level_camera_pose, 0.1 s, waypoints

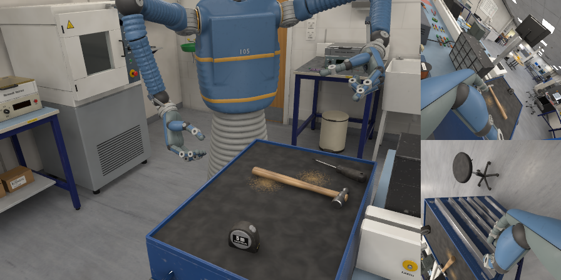R -81 575 1214, 81 6 -58, -28 91 -29, 38, tips 27 43 197, 37 106 199, 7 109 199, -22 111 194. L 454 332 1152, -91 35 -24, -34 -27 90, 110, tips 26 18 196, 27 -167 197, 11 -70 120, -18 -64 107. Camera 1540, -2 42 91, 100 5 0
R480644554581506442472591471038t500500500i500500500m500500500r500500500 L614583538409535476466473590110t500500500i500500500m500500500r500500500

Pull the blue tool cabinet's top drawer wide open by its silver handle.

R495653547580503439489599490043t499497501i500504501m500501500 L613583538409534476466473590110m500500501r500500501
